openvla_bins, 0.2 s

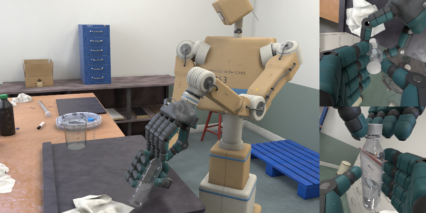R -37 234 1107, -7 3 -100, -88 -48 5, 42, tips 0 -36 180, 43 31 183, 14 31 183, -14 31 183, -43 31 183. L 9 146 1092, -47 88 5, 71 35 61, 22, tips 0 30 180, 43 -17 184, 14 -17 184, -14 -17 184, -43 -17 184. Camera 660, 1 -97 -25

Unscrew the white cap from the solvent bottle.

128 128 128 128 128 128 44 128 128 128 128 128 128 128 128 128 128 128 128 128 128 128 128 128 128 165 58 125 10 128 128 128 128 128 128 128 127 128 128 128 128 128 128 128
